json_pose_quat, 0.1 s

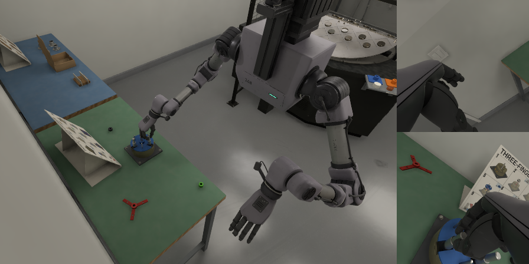R 355 -458 138, 1 1 -100, 100 -8 1, 6, tips 15 33 124, 21 55 125, 5 54 125, -12 42 56, -28 39 51. L 440 269 409, 0 0 -100, -100 0 0, 96, tips 15 12 123, 26 -105 124, 5 -106 125, -16 -106 122, -40 -102 103. Base. Camera 825 395 1193, -49 -48 -72, -74 68 5
{"right": {"position": [0.355, -0.458, 0.138], "rotation": [0.000, -0.734, -0.679, -0.009], "gripper": 0.006, "thumb": [0.015, 0.033, 0.124], "index": [0.021, 0.055, 0.125], "middle": [0.005, 0.054, 0.125], "ring": [-0.012, 0.042, 0.056], "little": [-0.028, 0.039, 0.051]}, "left": {"position": [0.440, 0.269, 0.409], "rotation": [0.001, 0.707, -0.707, 0.000], "gripper": 0.096, "thumb": [0.015, 0.012, 0.123], "index": [0.026, -0.105, 0.124], "middle": [0.005, -0.106, 0.125], "ring": [-0.016, -0.106, 0.122], "little": [-0.040, -0.102, 0.103]}, "base": [0.000, 0.000, 0.000]}

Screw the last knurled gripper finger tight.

{"right": {"position": [0.356, -0.458, 0.138], "rotation": [-0.007, -0.864, -0.504, -0.005], "gripper": 0.000, "thumb": [0.016, 0.045, 0.121], "index": [0.021, 0.050, 0.123], "middle": [0.005, 0.048, 0.122], "little": [-0.027, 0.039, 0.052]}, "left": {"position": [0.440, 0.269, 0.410]}}
